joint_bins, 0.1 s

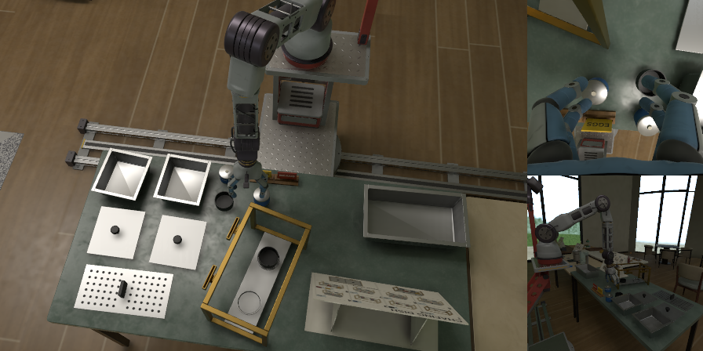R joints 20 55 123 -28 -11 91, 571 -138 112, 23 2 -97, 12 -99 1, 76, tips 19 -46 146, 18 46 147, -18 46 146, -18 -46 147. Torso joints 621. Base. Camera 1267 16 1607, -45 -7 -89, -14 99 0

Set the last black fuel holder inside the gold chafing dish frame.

128 128 128 129 128 128 153 128 128 128 128 128 128 128 128 128 128 128 128 128 128 112 128
